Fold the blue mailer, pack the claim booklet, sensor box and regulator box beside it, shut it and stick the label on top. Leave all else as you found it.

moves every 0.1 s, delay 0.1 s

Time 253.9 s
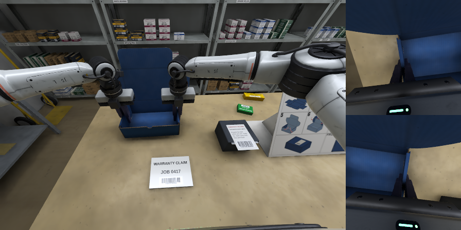C546 R505608343499600507600500507009e569527300 L445608339499600507600500507008e394533280

L500500500
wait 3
L501501500501500500510
L502503500501500500505
L502503501502500500500
L501503503504500500500
L498501507510499501500
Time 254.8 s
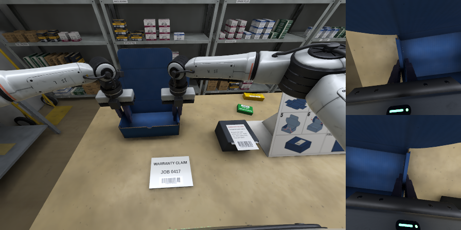C546 R504608343499600507600500507009e568527300 L445608339499600508600500507016e394533280

L499501511515500501497
L499501513517500501500
L498500514518500502500
L498500514518500502500
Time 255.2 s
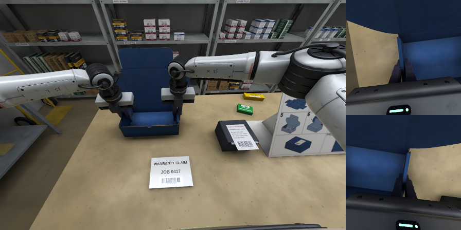C546 R505608343500600507600500505009e568527300 L445608343498596527600500507012e390534276

L499500513518500501500
L499500513517499501500
L499500512517499501500
L498499513517500502500
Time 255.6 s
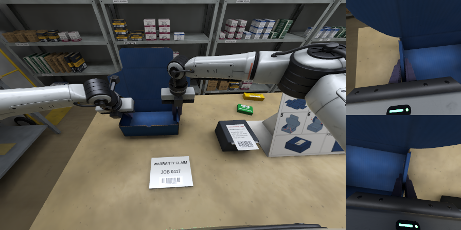C546 R505608343500600507600500505009e568527300 L444608348496586551600500507013e386536273

L498500512517500502500
L498501513518499501500
R500500499 L498499510517500501500
R503500499 L494500501510500501500
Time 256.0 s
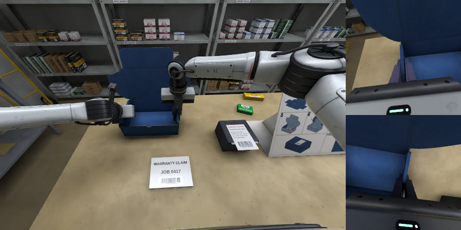C546 R504608343500600507600500505009e568527300 L444607354495570571600500507012e383540271

R506500500 L489502494
L489506494501499501500
R507500502 L491511498
L492517499
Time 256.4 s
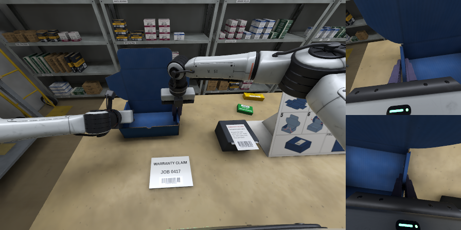C546 R504608342499600507600500507009e568527300 L443607353495562578600499506014e381543268

L491519499
L491522499
R506501503 L492523499
R503501503 L495521500
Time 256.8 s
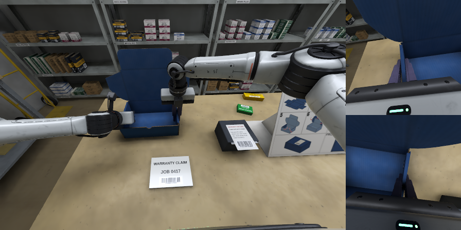C546 R504608342500600507600500507009e568527301 L443609353495564577600500506014e382544269

R500501503 L498520501e504509503
L499518502
hold
hold
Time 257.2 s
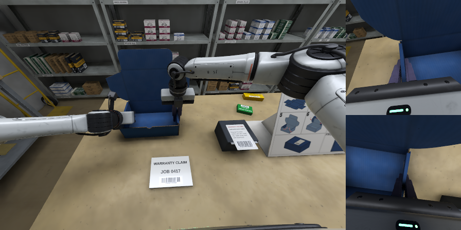C546 R504609343499600507600500507009e568528301 L444610353497566575600499505012e382543270

hold
hold
hold
hold
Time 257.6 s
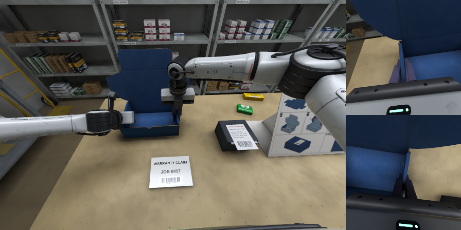C546 R504608343499600507600500507009e568528301 L444610353497566575600498505012e382543270

hold
L496516503
hold
hold
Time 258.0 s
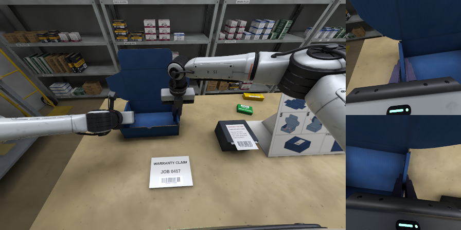C546 R504608343499600507600500507009e568528301 L444610353497566575600498505012e382543270

hold
hold
R500500502500500500510
R500500503501500500505
R500500504502500500500
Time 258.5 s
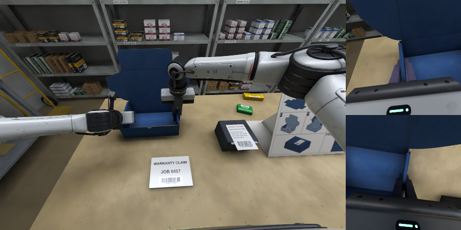C546 R504608343500600507600500507009e568528301 L444610353497567574600498505012e382543270

R500501506504500500500
R500502509510500501500
R500502513515500501500
R499502514517500501500
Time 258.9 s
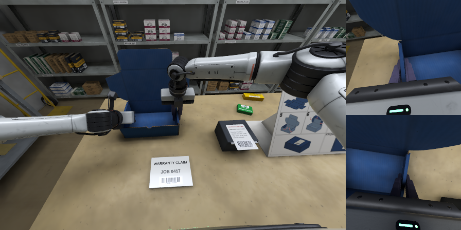C546 R504608345499599515600500507014e570526301 L444610353497567574600498505012e382543270

R499501515517500501500
R499501515517500501500
R499501515517500501500
R499501514517500501500
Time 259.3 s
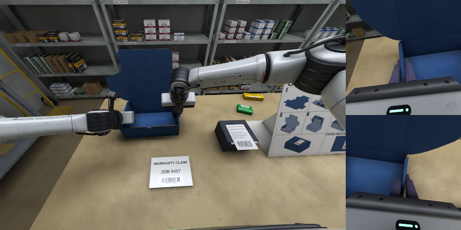C546 R504608350497592539600500507014e573524300 L444610353497567574600498505012e382543270

R500500514517500501500
R499500514518500501500
R499500514517500501500
R499500514517499501500
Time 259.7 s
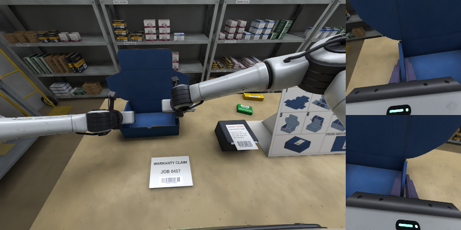C546 R504607356496578562600500507014e573524300 L444610353497567574600498505012e382543270

R500499513516499501500 L495516503
R505501504510500500500 L493516503
R509504496 L490516503
R509509496 L489516502
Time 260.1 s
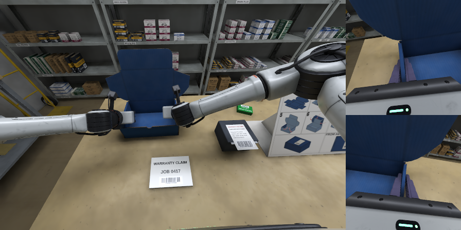C546 R503607359494564577600500508014e573527300 L444610353497567574600498505012e382543270

R507514499
R507519500
R507519501
R507521501
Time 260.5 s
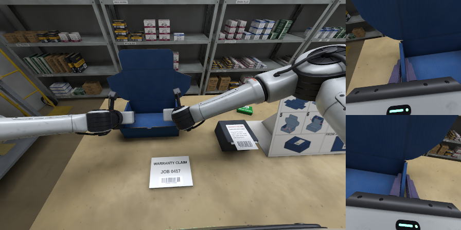C546 R504608358495563577600500507016e573528301 L444610353497567575600499505013e382543270

R506522502
R503521502502499499500 L493516503
R500519502 L496516503
R499518503
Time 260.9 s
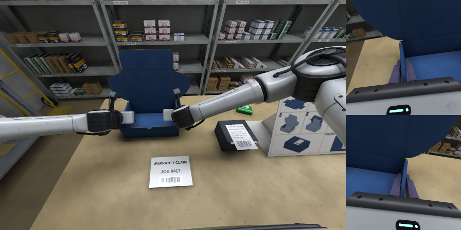C546 R504610358494565575600501507016e573529301 L443610353497567575600500505013e382543270

hold
L495516503
hold
R503514504
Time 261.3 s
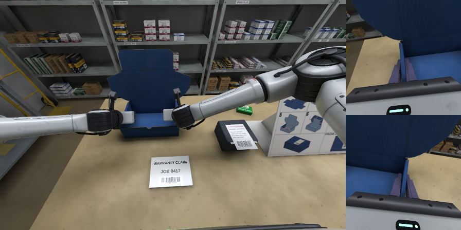C546 R503610358493567574600502508015e573529301 L444610353497567574600499505013e382543270

R508503504 L491516502
R514493505e506494498 L487516502
R514495505e507495498 L486516502
R511503505
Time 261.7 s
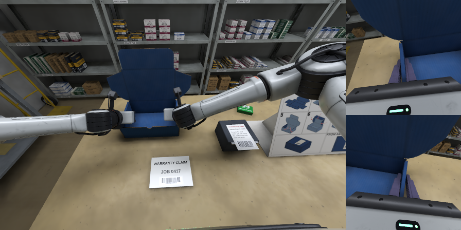C546 R505608357495565575600500507018e573527300 L444610352498567575600499504013e382542269

R509512504
R508519503
R508523503501498501506
R508524504 L487516502
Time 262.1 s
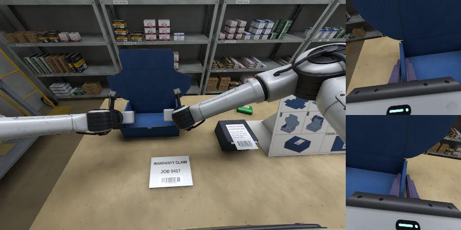C546 R505609357495565576600500506017e572528301 L444610353497567574600499505014e382543270

R504522505 L491516502
R500521505506499499500 L495516503
R500520505
hold
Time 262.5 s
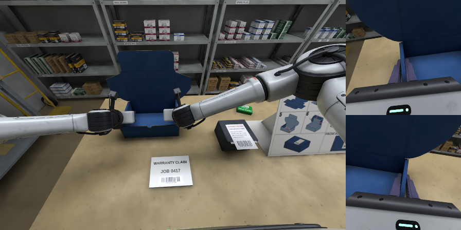C546 R504611357492567573600502508015e573528301 L444610353497567575600499505013e382543271

hold
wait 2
R501509505507501498517 L496509503505497502519
R500499505 L498501503
R499492505 L498495503506497501500
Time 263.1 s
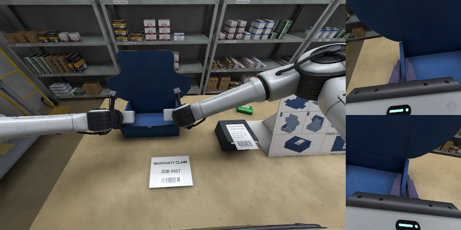C546 R504610357493568573600501509015e573527300 L444610352497567574600499505013e382542270

R499489504 L498489503
R499487502 L499488502
R499489501 L500489501
R500494501 L499494501
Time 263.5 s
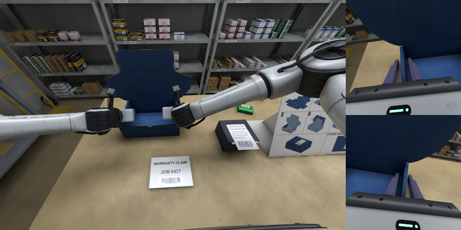C546 R504605357494564577600500508032e573526300 L444605353495564577600500507032e382542269

hold
L500500500
hold
hold
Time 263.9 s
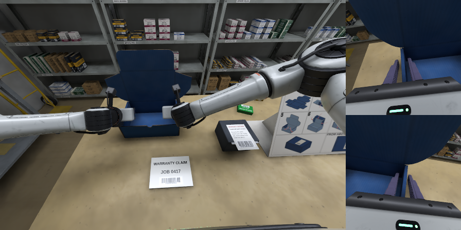C546 R504604357494563578600500508032e573525299 L444604353494563577600500507032e382542269

hold
R500501499
L500500500
R501500499
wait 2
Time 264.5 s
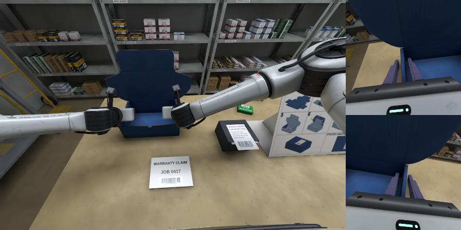C546 R504604357494563578600500508032e573525299 L444604353494563577600500507032e382542269

hold
R499499500 L500499500
R499493500e498492500 L500493500e501491501
R500485500e499484500 L500485500e500483501
R500479500e500479500 L501479500e500479500
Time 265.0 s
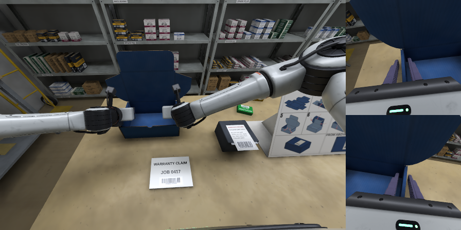C546 R504603357494563578600500508032e573525299 L444603353494563578600500507032e382542269

R500476500e501478500 L500477500e500478500
R500477500e500477500 L500477500e500477500
R501477500e500477500 L500476500e500477500
R500477500e500477500 L500477500e500477500
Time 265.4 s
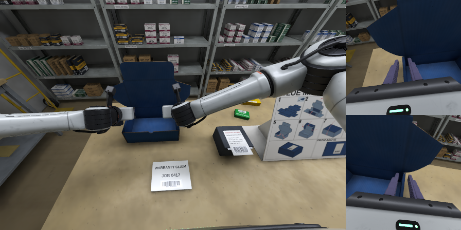C546 R504603357494563578600500508032e573525299 L444603353494563577600500507032e382542269

R500479500e499478500 L500479500e500478500
R500480500e499480500 L500480500e500479500
R500481500e500481500 L500481500e500481500
R500483500e500482500 L500483500e500482500
